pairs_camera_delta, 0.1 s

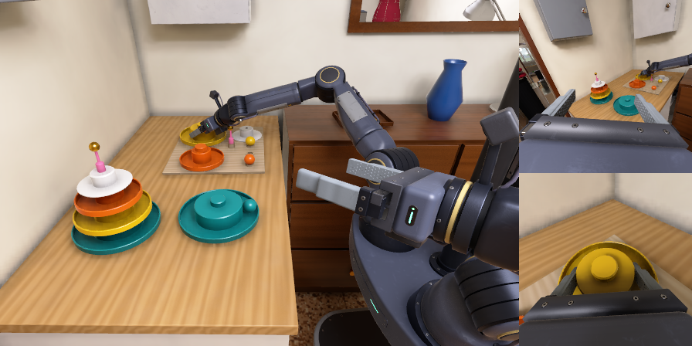R -222 -165 1222, -67 24 70, 57 -43 70, 93. L 92 1 383, -74 -28 62, 67 -13 74, 110. Base. Camera 526, -1 -86 -52

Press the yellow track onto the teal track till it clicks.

R: position x=+0 y=-27 z=-20 rotation rx=+1.4 ry=-1.2 rz=+1.0 grip=-10 | L: position x=+0 y=+0 z=+0 rotation rx=+0.0 ry=+0.0 rz=+0.1 | base forward=+0 left=+0 turn_left=+0.0
